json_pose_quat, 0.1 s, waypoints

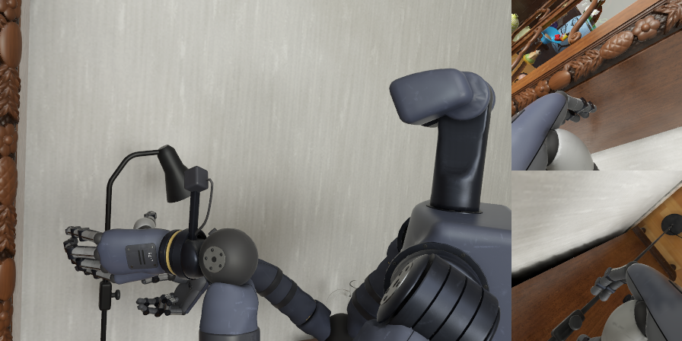R 644 -77 1059, 71 70 0, 29 -29 -91, 54, tips 15 13 124, 23 81 125, 6 81 125, -10 40 66, -22 39 60. L 530 200 1273, 73 -68 4, -67 -71 22, 96, tips 15 12 123, 21 -106 124, 4 -106 125, -13 -107 122, -28 -104 102. Camera 99 775 1440, 34 -94 -10, -93 -35 8
{"right": {"position": [0.644, -0.077, 1.059], "rotation": [0.582, -0.694, 0.130, -0.403], "gripper": 0.054, "thumb": [0.015, 0.013, 0.124], "index": [0.023, 0.081, 0.125], "middle": [0.006, 0.081, 0.125], "ring": [-0.010, 0.040, 0.066], "little": [-0.022, 0.039, 0.060]}, "left": {"position": [0.530, 0.200, 1.273], "rotation": [0.335, 0.671, -0.179, 0.637], "gripper": 0.096, "thumb": [0.015, 0.012, 0.123], "index": [0.021, -0.106, 0.124], "middle": [0.004, -0.106, 0.125], "ring": [-0.013, -0.107, 0.122], "little": [-0.028, -0.104, 0.102]}}

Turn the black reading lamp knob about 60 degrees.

{"right": {"position": [0.645, -0.075, 1.059], "rotation": [0.582, -0.695, 0.129, -0.403], "index": [0.023, 0.082, 0.125], "ring": [-0.010, 0.040, 0.067], "little": [-0.021, 0.039, 0.060]}, "left": {"position": [0.529, 0.200, 1.274]}}
